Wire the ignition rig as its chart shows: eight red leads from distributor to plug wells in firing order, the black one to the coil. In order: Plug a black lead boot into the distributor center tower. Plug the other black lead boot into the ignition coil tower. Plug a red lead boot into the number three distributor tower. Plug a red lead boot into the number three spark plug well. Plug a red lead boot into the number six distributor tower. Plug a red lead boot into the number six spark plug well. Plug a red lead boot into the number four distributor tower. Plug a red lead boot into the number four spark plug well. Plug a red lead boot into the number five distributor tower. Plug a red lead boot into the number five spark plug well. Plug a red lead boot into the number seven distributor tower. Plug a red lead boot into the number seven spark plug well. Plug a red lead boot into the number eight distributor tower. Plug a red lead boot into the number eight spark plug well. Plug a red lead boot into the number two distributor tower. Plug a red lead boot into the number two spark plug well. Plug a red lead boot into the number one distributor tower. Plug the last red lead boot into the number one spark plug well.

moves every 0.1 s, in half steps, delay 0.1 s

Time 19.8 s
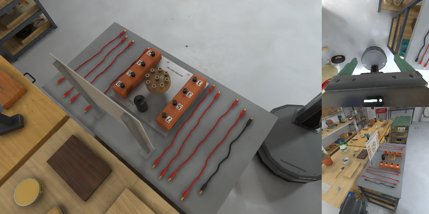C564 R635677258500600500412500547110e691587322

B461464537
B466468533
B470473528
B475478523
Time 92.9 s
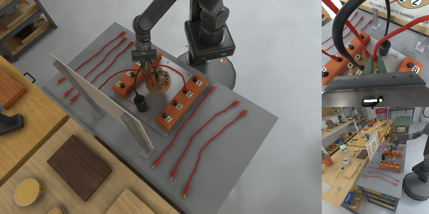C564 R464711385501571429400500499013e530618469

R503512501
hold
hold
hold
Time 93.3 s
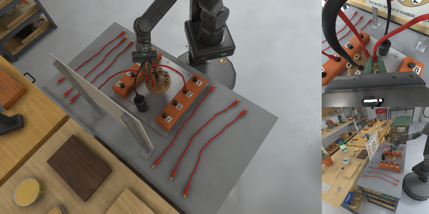C564 R464713385500570429400500499013e529618469

hold
hold
hold
hold
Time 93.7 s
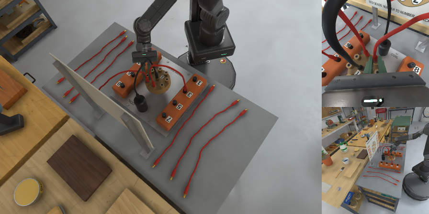C564 R464713385500570429400500499013e529618469

R502510503
R502516503
R502520503
R504520502
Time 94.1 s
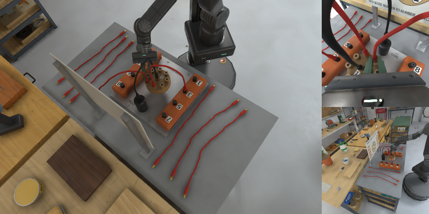C564 R464714385500570428400500499013e529618468

R504518502
hold
hold
hold
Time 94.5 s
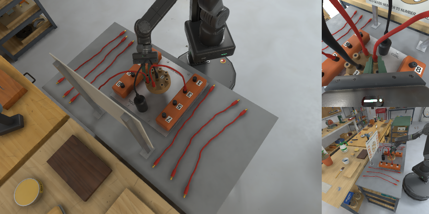C564 R464715385500569428400500499013e528619468

hold
R504504502
R504496502
hold
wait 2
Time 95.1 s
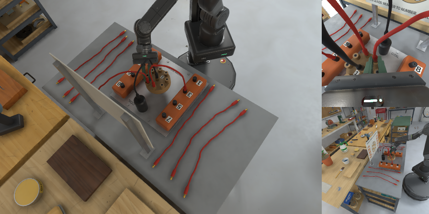C564 R464715385500570429400500499013e528619468

R502496503
hold
hold
hold
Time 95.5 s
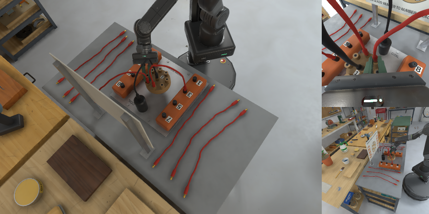C564 R464715385500571429400500499013e528619468

R501498502
hold
hold
hold
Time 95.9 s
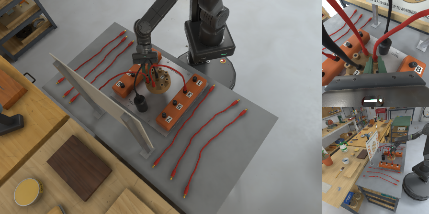C564 R464715385501571429400500499013e528619468

R501498502500500500515
hold
hold
hold
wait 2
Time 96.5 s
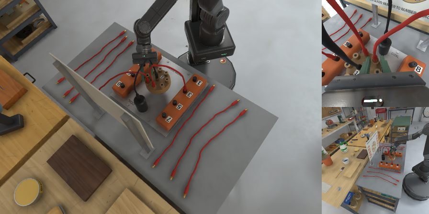C564 R464715385501571429400500499028e528619468

R502498503
R504492509
R502484521
R498480533499502496500
R491480537499508488508
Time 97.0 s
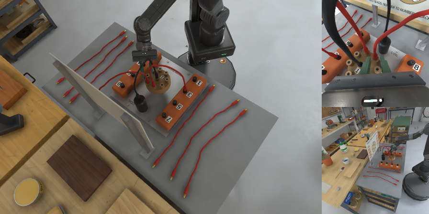C564 R464713389501570429400501500028e530618470

R480482535500518478500
R467486530500526468500
R454494522499534460500
R446502513497538453500
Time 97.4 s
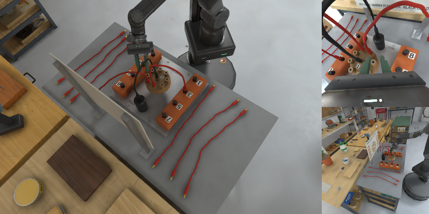C564 R458710395503570429403519515036e528618472

R441506506496540452500
R439508503497540453500
R438510501497540453500
R434512499497540453500
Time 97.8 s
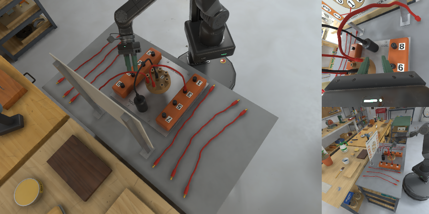C564 R443712396506566425428555543036e514623469

R433516497499540452500
R435516496499540452500
R433516495497540453500
R433518495498540455500
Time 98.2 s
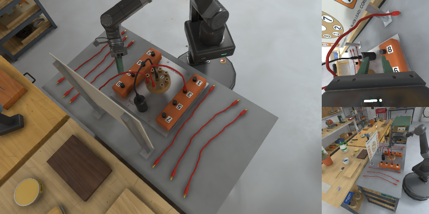C564 R430715395507564423462573557036e505628466

R434522492500542454500
R434524492500542454500
R436528491498542455500
R437532489498542455500
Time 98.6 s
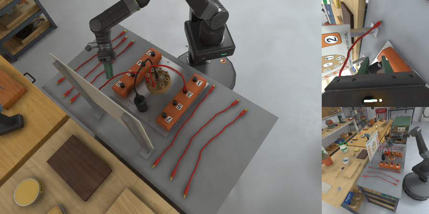C564 R415720393505562422508578562036e493636463

R439534488500542454500
R440538490500542454500
R440542490501542456500
R442542489501542456500
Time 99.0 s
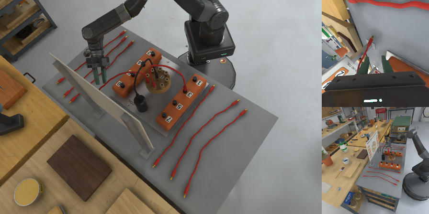C564 R402728391502561421552567553036e482646460

R446540488501540458500
R454534490501534466500
R468522493501524477500
R482512495500516486500
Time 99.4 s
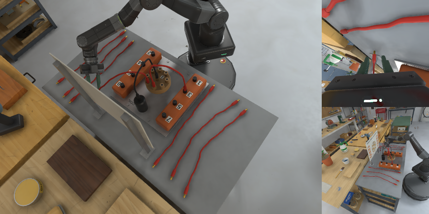C564 R390737389498562421581547535036e473657457

hold
R500500500
hold
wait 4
R507502486502500499500
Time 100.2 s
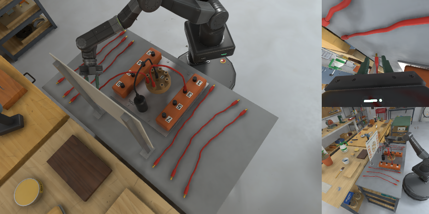C564 R389738388497562421584544531036e472659457

R514504467502500496500
R518508452503500493500
R519508446
R517508454501500497500
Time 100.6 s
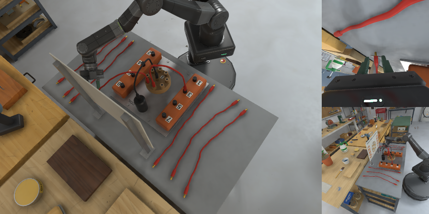C564 R391739380500563422586540532036e473660453

R511504470
R505500487
hold
hold
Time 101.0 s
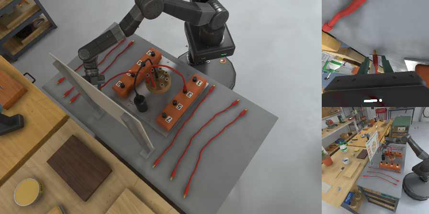C564 R393740375500563422586539532036e473662449

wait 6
R501498502
hold
hold
hold
R501498502500500500464
hold
hold
R503498501
hold
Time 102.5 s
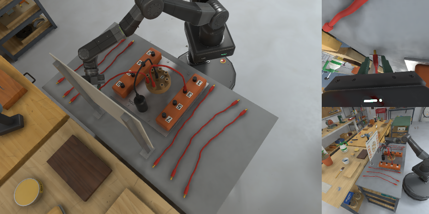C564 R393740375500563422586539532024e473662449

hold
R503494501
R503486501
R501476502
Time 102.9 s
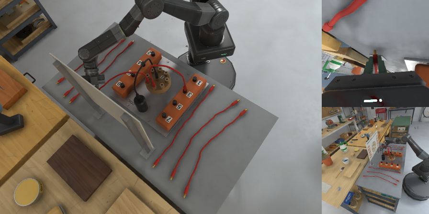C564 R393740375500563422586539532013e474661449

R501464502
R501468502
R502482499
R502496499
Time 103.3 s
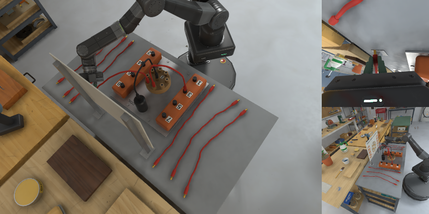C564 R393734375500563423586539532013e475659450

hold
hold
hold
R512488511501498497500
R527478522500496493500
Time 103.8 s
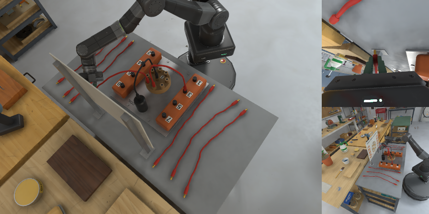C564 R393734375500563422586539532013e475659450

R548462538500492486500
R564452551500490478500
R578444561500488476500
R589444563500486476500
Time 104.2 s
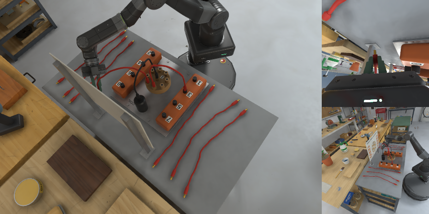C564 R404725384512562423588529537013e481649457

R598448562499486477500
R603456558499486477500
R606466553499486474500
R605478547499486474500
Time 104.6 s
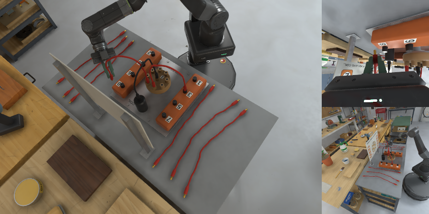C564 R425715397529558424588514545013e490638465

R590496536500490478500
R570510525500492483500
R542516515502494489500
R519514506501498494500
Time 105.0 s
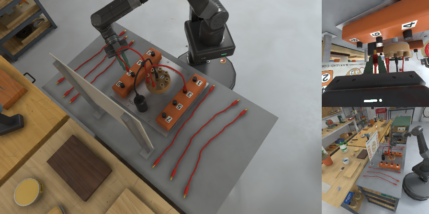C564 R442715404542553426586501551013e494634467

hold
R503502501
hold
hold
hold
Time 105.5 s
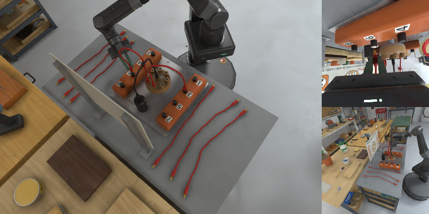C564 R443717404543552427586500551013e494634467

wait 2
R502504499
R502510499
R502514499
R502512499
R502512499
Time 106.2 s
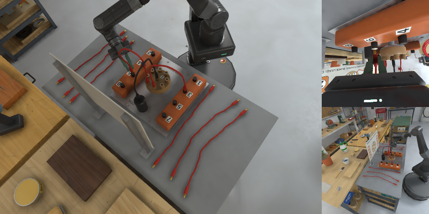C564 R443719404543552427586500551013e493635467

R503512501
hold
hold
hold
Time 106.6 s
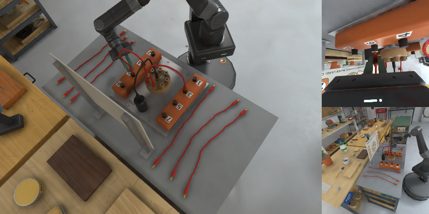C564 R443721404543552427586500551013e492636466

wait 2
R502508499
R502514499
R502518499
R503522498
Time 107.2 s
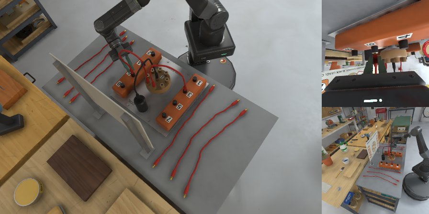C564 R443722404544552426586500551013e491636466

hold
R503514498
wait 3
R503506498
R503498498
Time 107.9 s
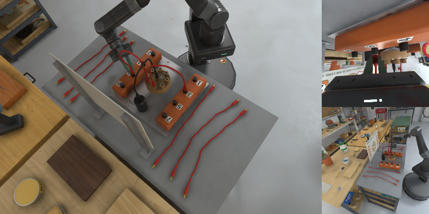C564 R443723404544551426586500551013e491637466

R503496498
hold
hold
hold
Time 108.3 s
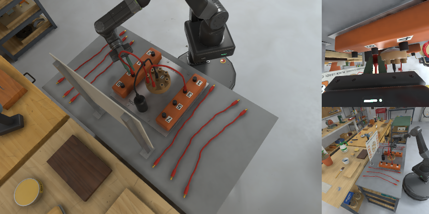C564 R443723404543553427586500551013e492636466

hold
R503498501500500500500
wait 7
R503498501500500500515
hold
hold
hold
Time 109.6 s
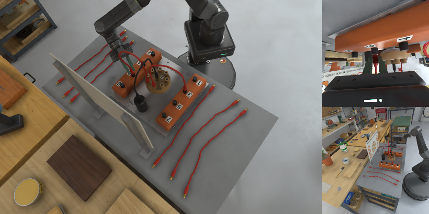C564 R443723404543553427586500551028e492636466

R498500501
R496496508
R492490517498498501500
R487484531499494503500
